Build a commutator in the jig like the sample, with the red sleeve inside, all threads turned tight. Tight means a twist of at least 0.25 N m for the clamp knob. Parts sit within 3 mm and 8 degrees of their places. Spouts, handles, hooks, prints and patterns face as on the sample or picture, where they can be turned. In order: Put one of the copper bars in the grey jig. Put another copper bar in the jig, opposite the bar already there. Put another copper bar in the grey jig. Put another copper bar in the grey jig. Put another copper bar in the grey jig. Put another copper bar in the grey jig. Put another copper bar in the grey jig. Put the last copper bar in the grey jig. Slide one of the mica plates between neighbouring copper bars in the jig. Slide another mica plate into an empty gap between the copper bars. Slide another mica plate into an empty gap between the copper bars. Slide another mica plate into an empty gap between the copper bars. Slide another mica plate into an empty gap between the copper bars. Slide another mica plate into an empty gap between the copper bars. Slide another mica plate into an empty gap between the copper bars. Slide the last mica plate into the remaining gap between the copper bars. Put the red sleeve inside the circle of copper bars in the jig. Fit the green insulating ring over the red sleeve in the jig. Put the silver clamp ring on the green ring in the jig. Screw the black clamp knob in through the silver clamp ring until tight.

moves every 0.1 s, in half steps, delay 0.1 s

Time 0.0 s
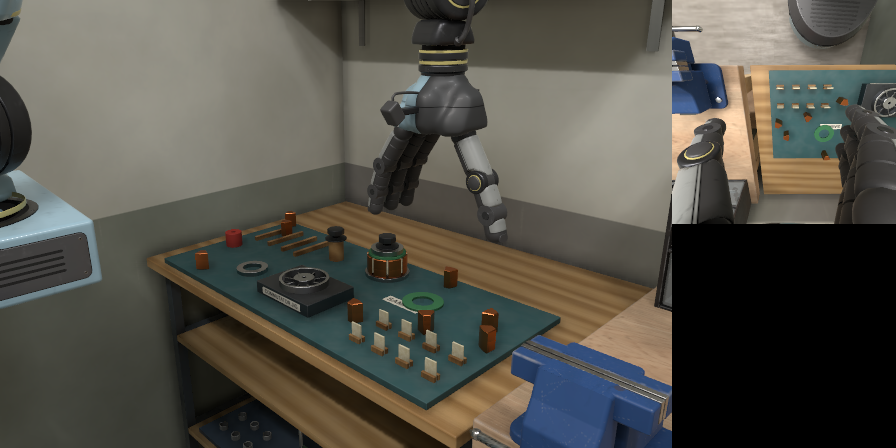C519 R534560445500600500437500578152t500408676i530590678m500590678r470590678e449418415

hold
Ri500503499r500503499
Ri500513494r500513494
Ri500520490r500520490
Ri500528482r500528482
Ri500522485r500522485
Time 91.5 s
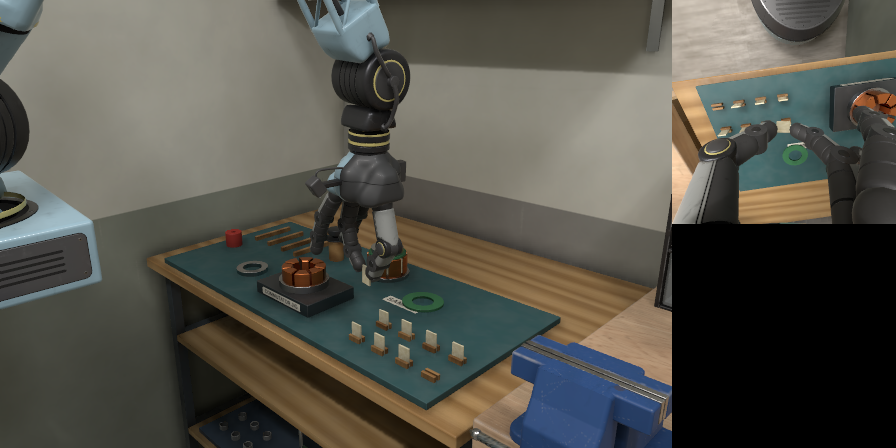C519 R507588473498600505450494586015t500479675i530597675m500518678r470606672e458423430

R437500588500514502500
R439500588500514502500
R437500586500516500500
R445510575502514500500
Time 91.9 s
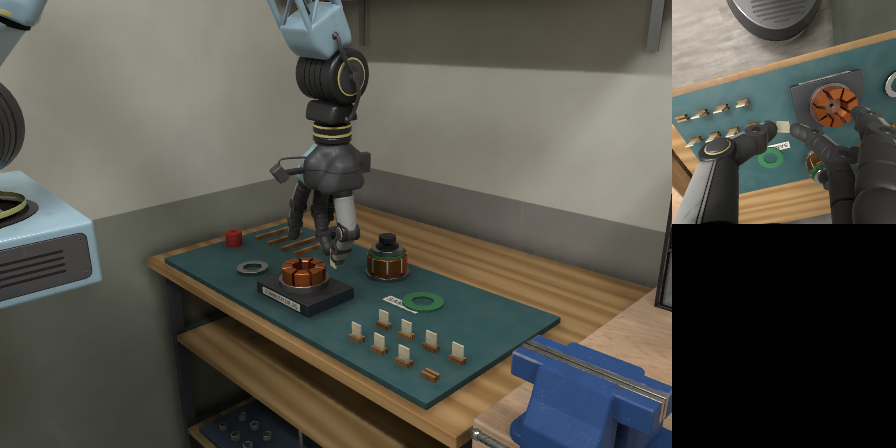C519 R494588491498600505459495591015t500479675i530596676m500518678r470606672e453422443

R458528559502510500500
R475534536
R489522516500502500500
hold
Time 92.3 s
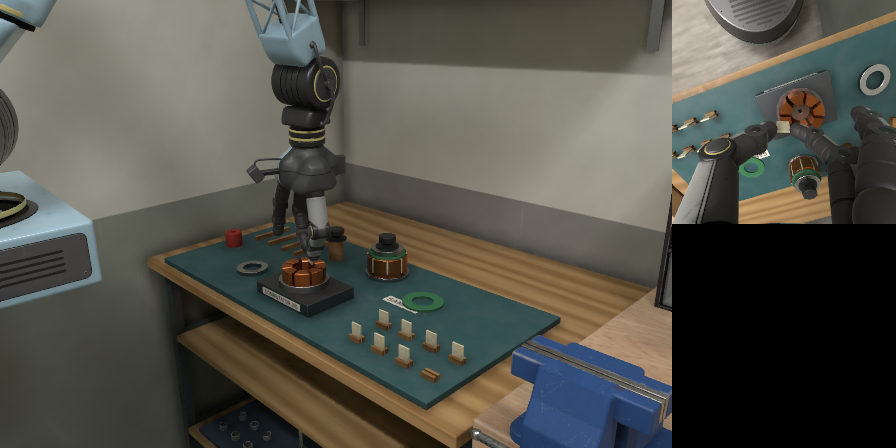C519 R487593501498600505465494594015t500479675i530596676m500518678r470606672e454424451

hold
hold
hold
hold
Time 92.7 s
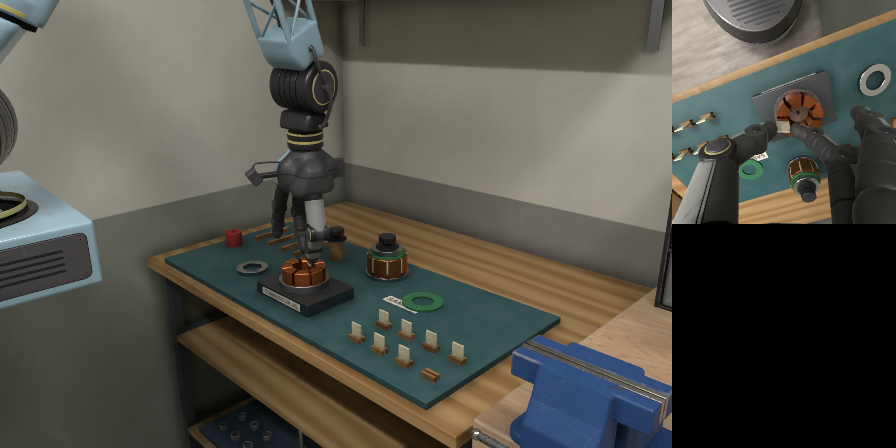C519 R487593501498600505466494594015t500479675i530596676m500518678r470606672e454424451

hold
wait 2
R500504500
R500508500500500502500
R500510502
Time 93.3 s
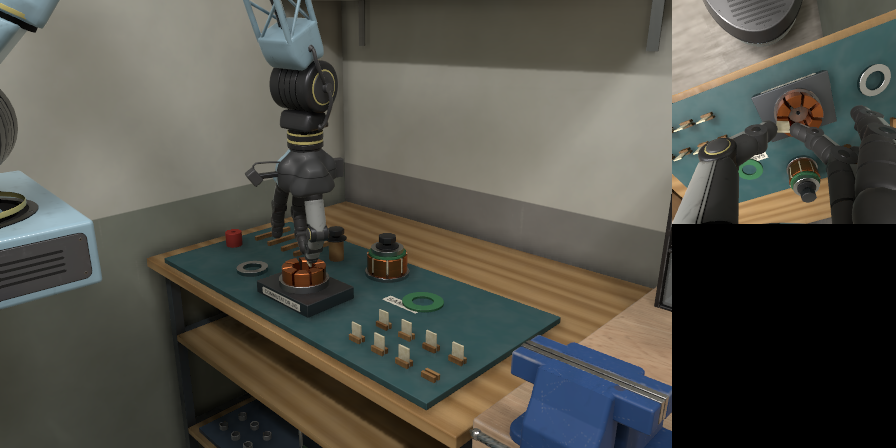C519 R487594501498600505465494594015t500479675i530596676m500518678r470606672e454424452

R500512502498502502500
R500512500
R500512500500500500500
R500514500
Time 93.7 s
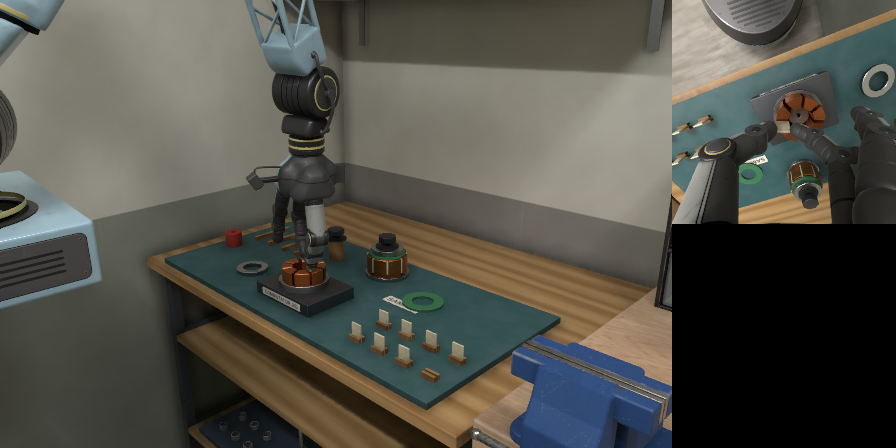C519 R486596502497600504466495594015t500479675i530596676m500518678r470606672e456426453

R498518500
R498520500
R500518500
R500514500
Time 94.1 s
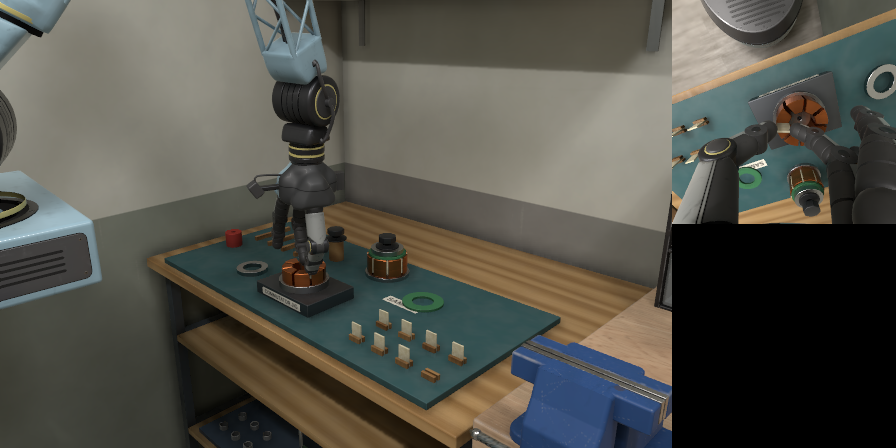C519 R486599502497600505466494594015t500479675i530596676m500518678r470606672e458428455

R500512500
R500510500
R500508498
hold
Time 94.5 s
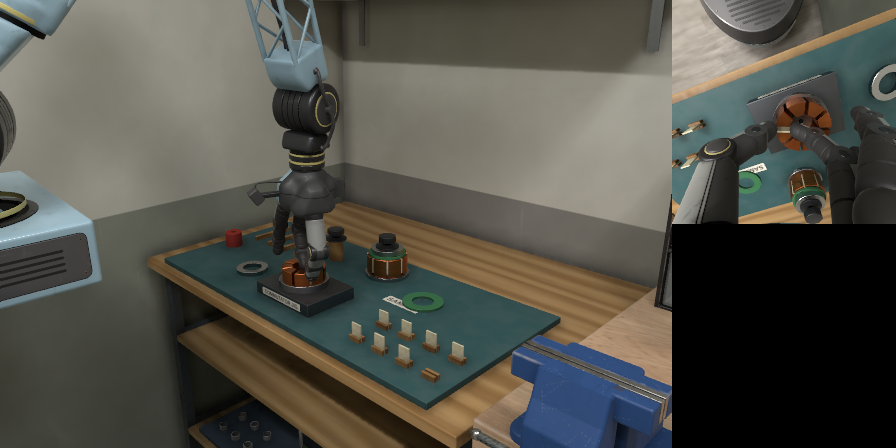C519 R486602502497600505466494594015t500479675i530596676m500518678r470606672e460429456

R500502500
hold
hold
Rt500503499i500499500m500496499r500501499
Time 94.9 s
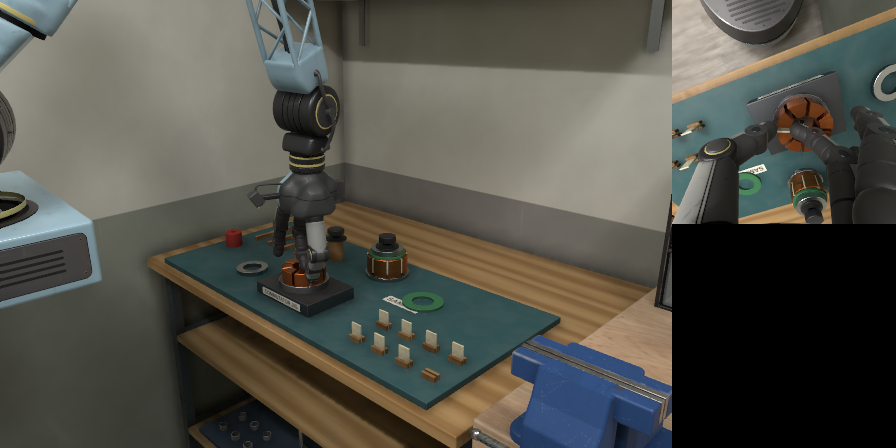C519 R487603501497600505466494594015t500479675i530596676m500518678r470606672e460430457

Rt500499500i500501500m500499500r500501500
Ri500501500m500501500
Rt500499500r500502499
Rt500499500i500499500m500501500
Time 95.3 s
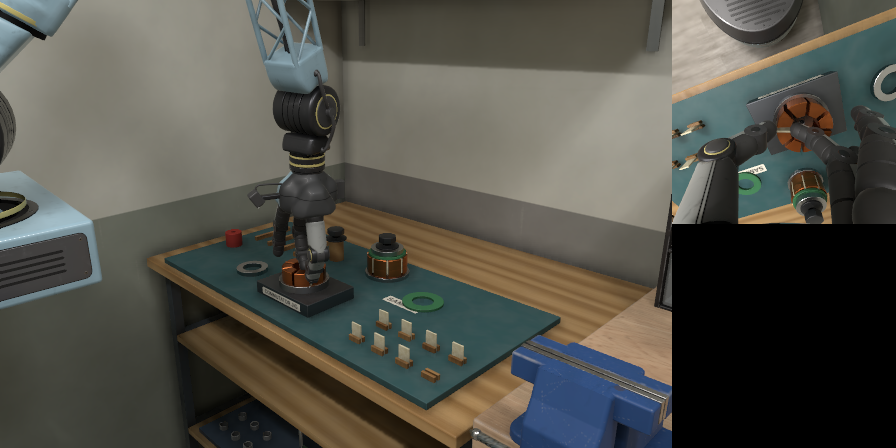C519 R487603502497600505466494594018t500478675i530597676m500519678r470606672e460430457

Rt500498500m500501500r500499501
Rt500497500m500502500r500499500
Rt500498500
Rt500499500i500513493m500503500r500508494
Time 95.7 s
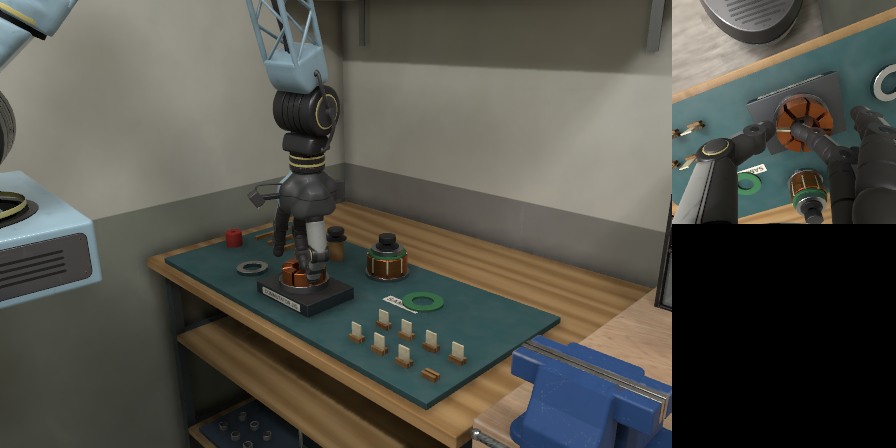C519 R487603502497600505466494594020t500476676i530595676m500520678r470606672e460430457

Ri500519489r500516489
R500488500i500523485r500516489
R500468500i500516489
R500462498i500511491r500510491
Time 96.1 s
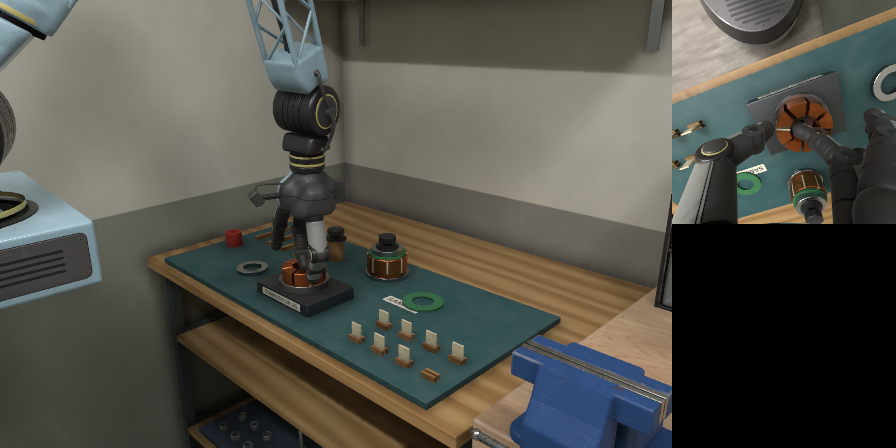C519 R487601502497600505466494594024t500475676i530615665m500523678r470615665e458428455

R500476498i500507495r500508493
R510494492500498500500r500505496
R529502477500496500500r500505496
R549500454500492500500i500501499r500505496
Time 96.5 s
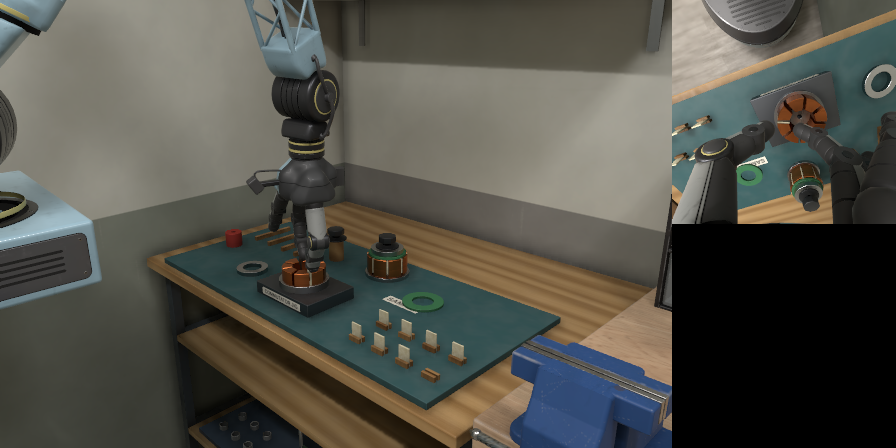C519 R488597500498600505465495594024t500475676i530624657m500523678r470621660e458427452

R567500435500488500500
R576500429500486500500
R579500427502484500500
R579500427502486500500
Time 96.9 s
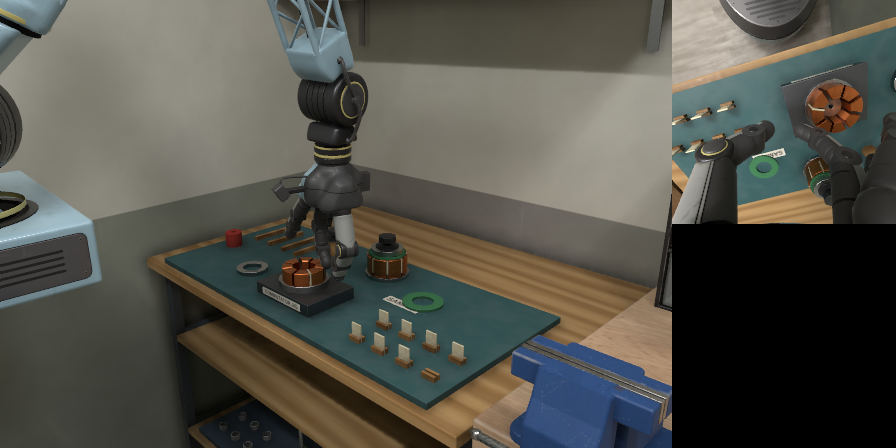C519 R501597488497600505457494590024t500475676i530624657m500523678r470624657e464429439

R579500425500486500500
R579500427500486498500
R579502427500486498500
R579500425500486500500
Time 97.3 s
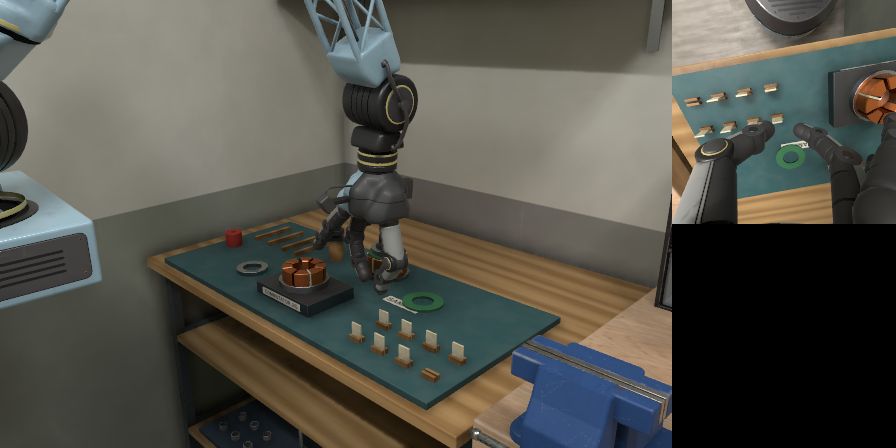C519 R516597475496600505449494586024t500475676i530624657m500523678r470625657e469432429

R581500428500484500500
R579508427500484498500
R579522427500486498500
R569534436498488498500
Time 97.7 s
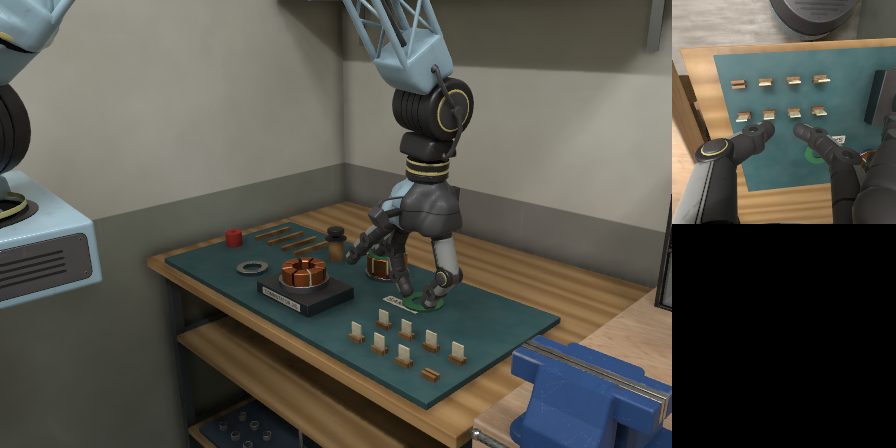C519 R534598458496600505439493579024t500475676i530624657m500523678r470625657e477440414

R554540451498492498500
R530532471500494498500
R512514488
hold
